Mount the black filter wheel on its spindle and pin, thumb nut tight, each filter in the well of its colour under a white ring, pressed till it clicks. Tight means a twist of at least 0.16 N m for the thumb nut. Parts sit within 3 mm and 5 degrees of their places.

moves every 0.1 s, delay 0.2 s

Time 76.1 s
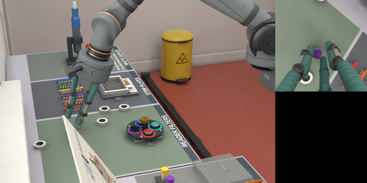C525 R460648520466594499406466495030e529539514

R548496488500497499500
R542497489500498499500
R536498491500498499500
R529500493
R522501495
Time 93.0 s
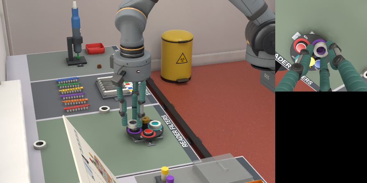C525 R499646510501600500405501470033e538528508

R504504501
R503505500
R501505500
R500505500
R500503500500500500510
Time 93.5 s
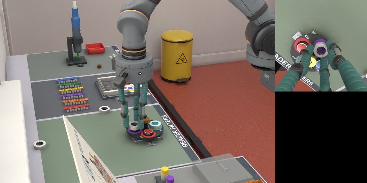C525 R500647510501600500405501470033e538528508

R501502500500500500505
hold
hold
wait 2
R499497501
R499495501500500500480
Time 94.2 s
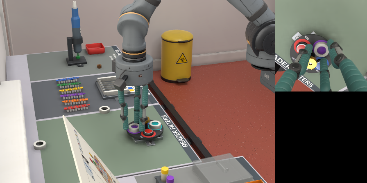C525 R500649510501600500405501470038e537529508

R500496500
hold
hold
hold
hold
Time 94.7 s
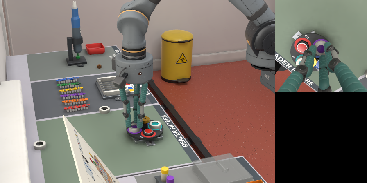C525 R500647510501600500405501470018e538528508

hold
R500502500
R500504500
R500506500
R500506500
R500508500
R500510500
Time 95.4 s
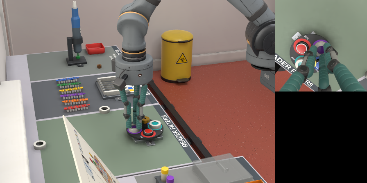C525 R500648510501600500405501470018e537529508

R500511500
R500512500
hold
hold
R500505500
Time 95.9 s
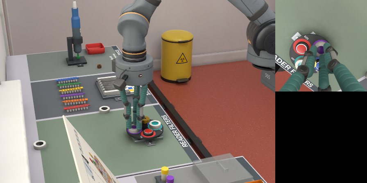C525 R500649510500600500405500470018e537530508

R500497500
R500489501
R499480502500499501535
R494473510502494502500
R486471520505488503500
R479480532509480504500
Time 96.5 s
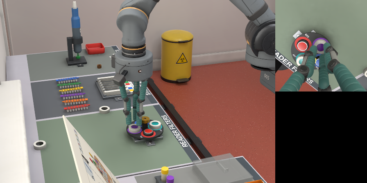C525 R500644511500600500405500469019e540527508

R474491540512474505500
R471498543514471505500
R470499544516470505500
R471501543517471503500
R474505539516475502500
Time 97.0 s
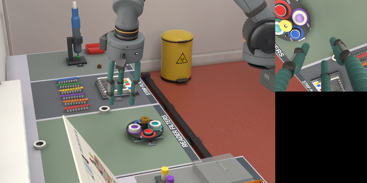C525 R488635528490598515424502435053e541525513

R479513530513481501500
R485519521509487501500
R491521511505493501500
R497519505
R499515501
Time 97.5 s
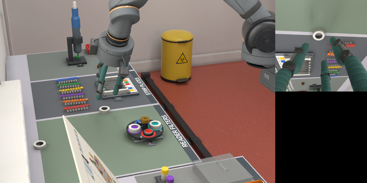C525 R476640547477592532457520412053e534530517

R500511500
R500508500
R500504500
R500502500
hold
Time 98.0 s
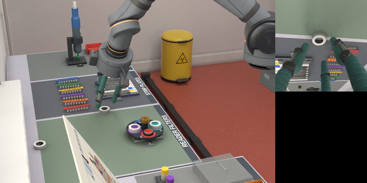C525 R476648548476591533458521412053e531535517

hold
hold
R499505502
R498510503
R498512504
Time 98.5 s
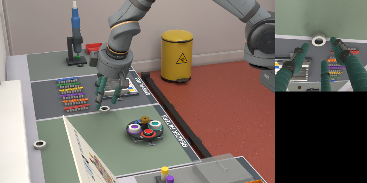C525 R475648548476591533458521412053e531536517

R498510503
R498506502
R499503501
hold
hold
